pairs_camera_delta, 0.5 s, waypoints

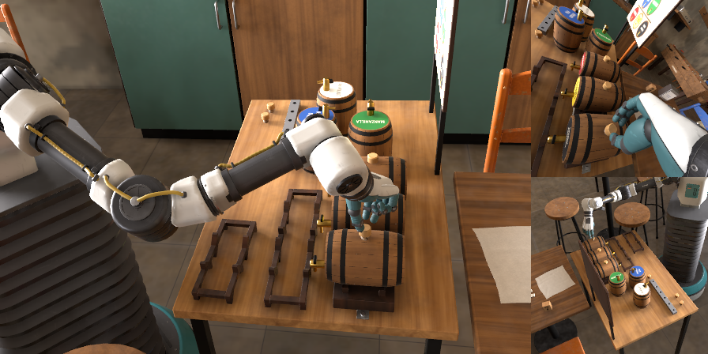R 187 81 1079, 10 79 60, 63 -52 58, 19, tips 15 30 124, 24 64 126, 6 64 126, -10 40 66, -21 39 59. Base. Camera 918, -10 -79 -60

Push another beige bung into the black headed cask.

position x=+0 y=+0 z=+0 grip=-16 thumb thumb_x=+0 thumb_y=+7 thumb_z=+0 index index_x=+0 index_y=-11 index_z=+0 middle middle_x=+0 middle_y=-10 middle_z=+0 ring ring_x=+0 ring_y=+0 ring_z=+0 little little_x=+0 little_y=+0 little_z=+0 | base forward=+0 left=+0 turn_left=+0.0
